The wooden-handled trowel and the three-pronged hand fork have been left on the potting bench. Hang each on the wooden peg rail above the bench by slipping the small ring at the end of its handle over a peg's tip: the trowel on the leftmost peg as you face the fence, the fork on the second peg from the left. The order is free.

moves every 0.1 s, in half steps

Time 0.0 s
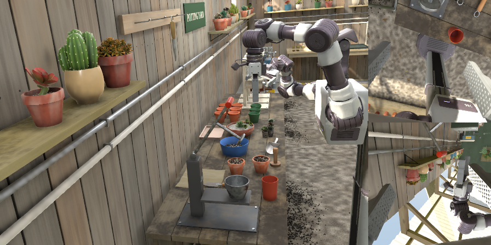C519 R584599681440515421579525445104e650634771 L566598598500600500517500599104e623537574

R504498497500500500460 L504500497
R496512490499500492460
R485536482499502478460
R476556475497504466460 L501500496
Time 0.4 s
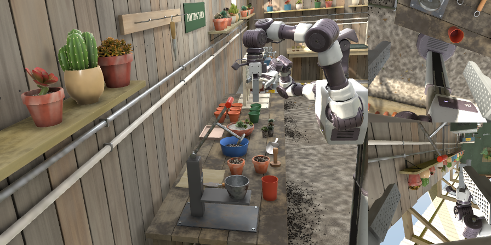C519 R582604680441520422581518444084e648634770 L566598598500600500517500599104e623537574

R469566472498506460464
R469568470497506458500
R469570470497506456500
R471572470497506458500
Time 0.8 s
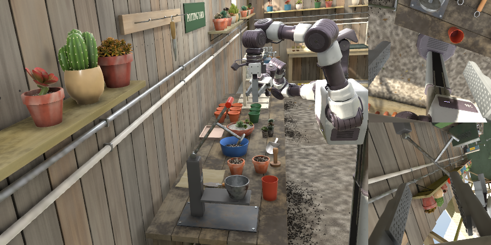C519 R575618674446535423580493441052e638634767 L566598598500600500517500599104e623537574

R471574470499508458500
R469574470502508459500e452492477
R467574471502510459500e456484479
R465578473504510459500e460482480
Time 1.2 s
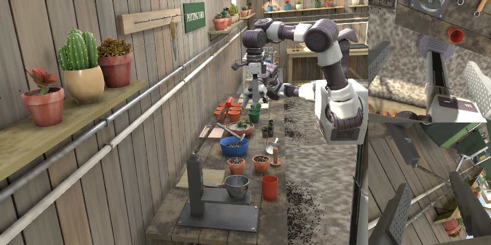C519 R568633669454549426572471436052e629633762 L566598598500600500517500599104e623537574

R465580473504512459500e458484476
R463582473506512459500e453486471
R463582473506514461500e450486467
R462584476508514460500e448482464
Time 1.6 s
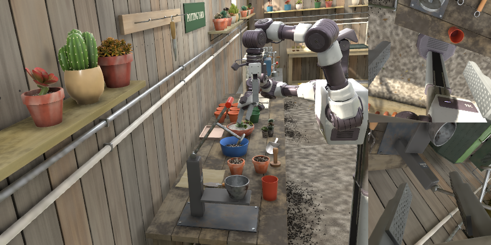C519 R561649664464563431556455430052e620630757 L566598598500600500517500599104e623537574

R460588478510516462500e447480460
R458592478512516462500e444484452
R460594476513518464500e441484446
R460594476515520465500
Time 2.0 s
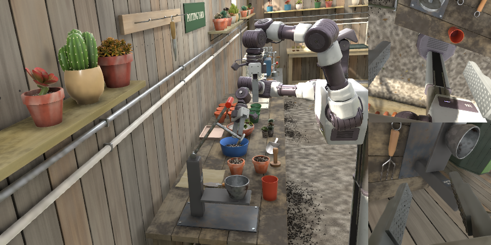C519 R552668660475576440535449421052e609627748 L566598598500600500517500599104e623537574

R461598474517522467500e436492429
R459598474519522469500e435490419
R459598472522524472500
R459600472524526474500e440498400
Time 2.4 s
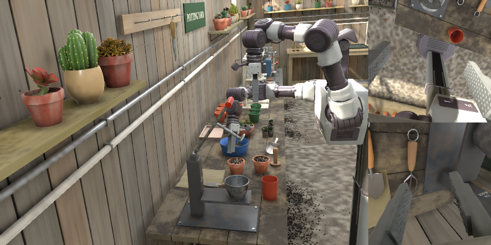C519 R544687655485587454511455411052e597625733 L566598598500600500517500599104e624537574

R461600472525526478500e445502393
R459600472527526482500e449506380
R459598472528528484500
R461592474526528488500
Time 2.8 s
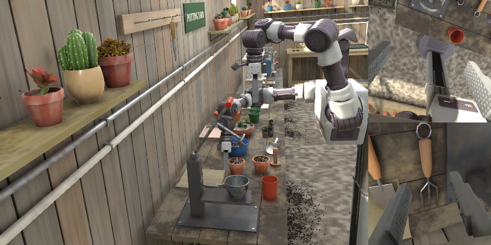C519 R535707650491596472490472405052e587627711 L566598598500600500517500599104e624537573

R466582477525526492500
R473566482521522495500
R479552485516518498500
R489532492510512498500
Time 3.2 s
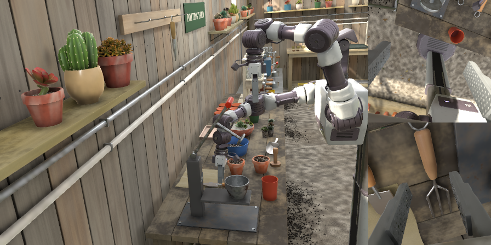C519 R529720646492599487475485404052e584631689 L566598597500600500517500599104e624537573

hold
hold
hold
hold
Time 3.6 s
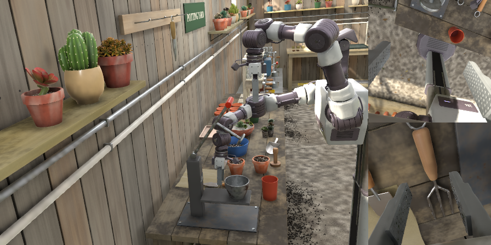C519 R529721646492599488474486404052e584632684 L566598598500600500517500599104e624537573

hold
hold
R506498501
R508496501
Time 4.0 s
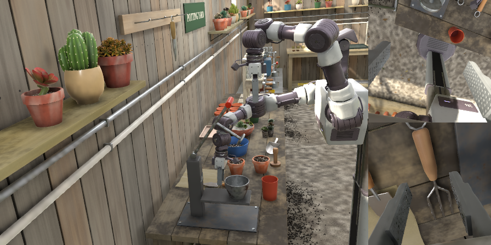C519 R529721646492599488474486404052e584632685 L566598597500600500517500599104e624537573

hold
hold
hold
hold
R504522497500500500488
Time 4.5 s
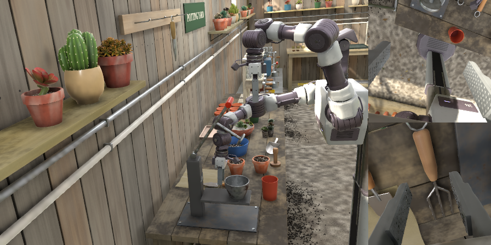C519 R529721646492599488474486404052e584632685 L566598597500600500517500599104e624537573

R503546493
R503564491500498498500
R501564492
R501560492e517544416
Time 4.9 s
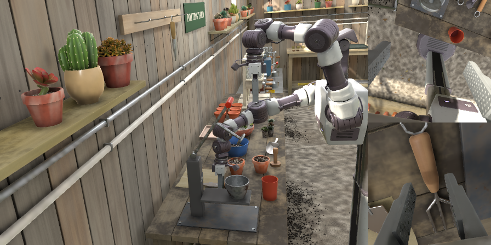C519 R529732644493599487475486404040e586639676 L566598597500600500517500599104e624537573

R501554494e524542421
R502540498e523536438
R504528499
R504514501
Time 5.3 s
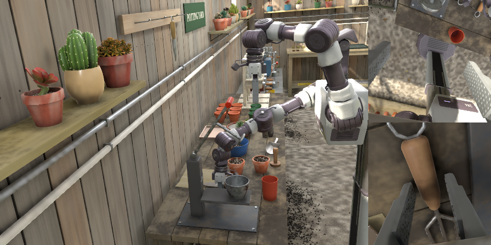C519 R528741643493599488475486404040e590646664 L566598597500600500517500599104e624537574

hold
hold
hold
hold
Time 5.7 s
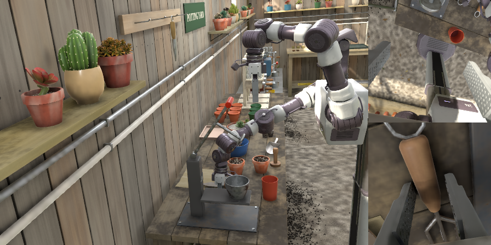C519 R528742643493599488475486404040e590646663 L566598597500600500517500599104e624537574

hold
R509498503500500500460
hold
Re499500504
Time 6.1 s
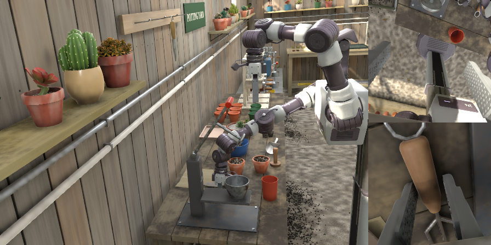C519 R528742643493599488475486404032e590647663 L566598597500600500517500599104e624537574

hold
hold
R507496503
hold
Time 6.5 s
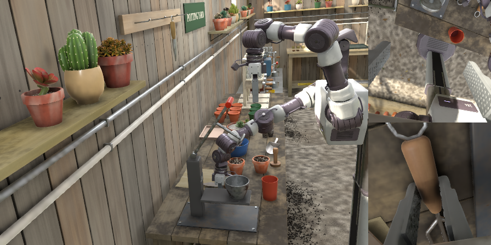C519 R528742643493599488475486404025e590646664 L566598597500600500517500599104e624537574

hold
hold
hold
L505498503
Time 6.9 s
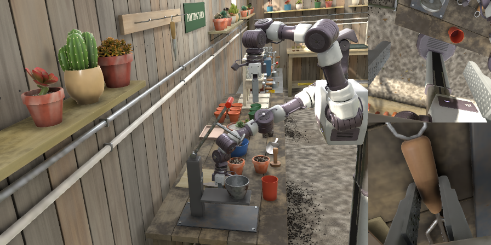C519 R528742643493599488475486404025e590646664 L566598597500600500517500599104e624537574

R507488503e500492502 L505490503e493494505
R507474503e500478502 L504476501e493478505
R507454503e500460502 L504458501e495462505
R509442503e498448502 L504446501e496452515
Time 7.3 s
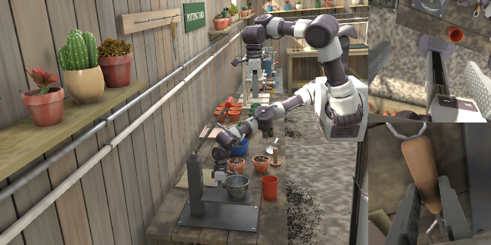C519 R528737643493599488475486404025e590642664 L566592597500600500517500599104e624533574

R509434503e495442507 L505438503e497450519
R509438503e497446505 L505442503e494452515
R507446505e500452500 L503450504e491454507
R509448503e500454498 L502450502e493454505
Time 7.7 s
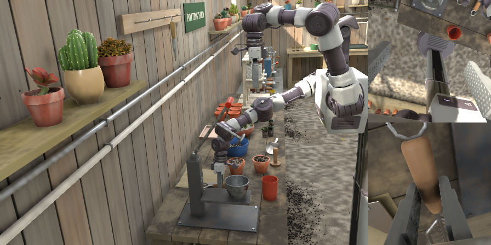C519 R528726643493599488475486404025e589631665 L566581598500600500517500599104e624523576

R509446503e500452500 L502448500e493452505
R508448501e502454498 L504450501e493454505
R509458503e505462491 L507460503e491456495
R509474503e506476489 L505476503e488470490
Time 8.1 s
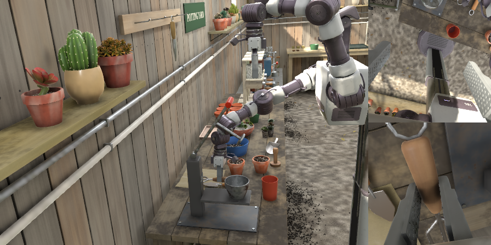C519 R528717643493599488475486404025e589622665 L566573597500600500517500599104e624513575

hold
hold
hold
hold
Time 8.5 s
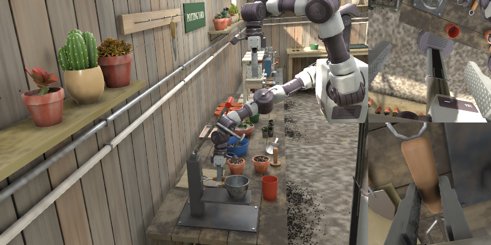C519 R528717643493599488475486404025e590621664 L565572597500600500517500599104e624512574

hold
R496472511499512504500e485478531
R484448515499524506500e477456558
R471426523498534510500e473446575
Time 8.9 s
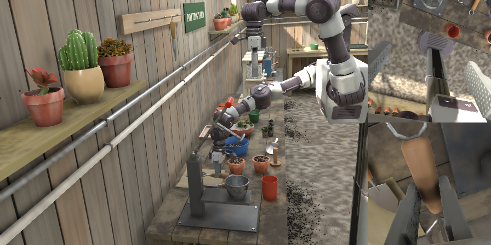C519 R525711644489599488466485407025e587616670 L566572597500600500517500599104e624512574

R469422523496536511500
R464416528494540513500 L505498503
R467418523494540513500
R469418523492540513500
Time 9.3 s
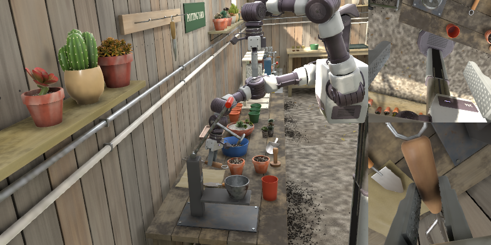C519 R517695649477597489444478420025e584607684 L565572598500600500517500599104e624512574

R467418523492538513500
R468420525490538514500
R469420523490538514500
R470420525490538514500
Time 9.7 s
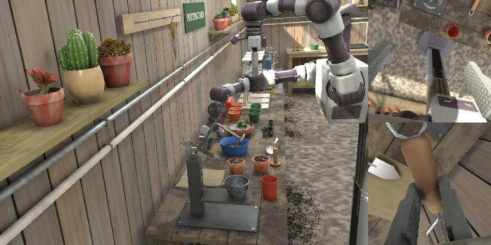C519 R510680653466594491428468439025e584600693 L566572597500600500517500599104e624512574

R472420527488538514500
R471418525486538514500
R474418526486536514500
R473418524486536514500
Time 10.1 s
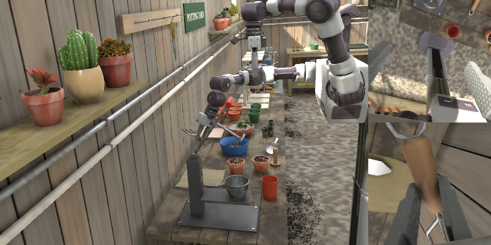C519 R504664658455589493419456462025e584594699 L566572597500600500517500599104e624512574

R476420526484536517500
R478420526484536517500
R480420527484534517500
R480418527482534515500e509468519
